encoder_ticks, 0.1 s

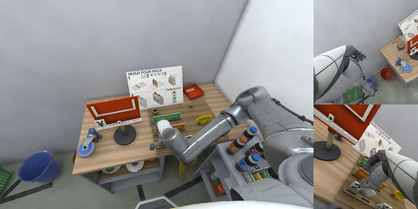R joints 55 46 -108 129 -5 -88 117, 473 -109 967, 16 0 -99, 99 1 16, 38, tips 14 24 134, 25 78 135, 7 78 135, -11 78 131. L joints -4 83 50 126 92 -100 30, 418 530 1415, 0 0 -100, -100 0 0, 104, tips 9 10 133, 25 -112 135, 7 -113 135, -11 -113 131. Torso joints 911. Base. Head -12 48. Camera 131 -15 1608, 65 -14 -75, -21 -98 0
2672,2567,819,3512,1990,1051,3383,38,14,24,134,25,78,135,7,78,135,-11,78,131,2000,2991,2622,3479,3091,909,2388,104,9,10,133,25,-112,135,7,-113,135,-11,-113,131,911,0,0,2048,1911,2595

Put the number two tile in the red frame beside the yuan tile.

2651,2585,806,3480,1971,1095,3395,38,14,24,134,25,78,136,7,78,136,-11,79,131,2000,2990,2621,3477,3090,910,2386,104,9,10,133,25,-112,135,7,-113,135,-11,-113,131,911,0,0,2048,1912,2595
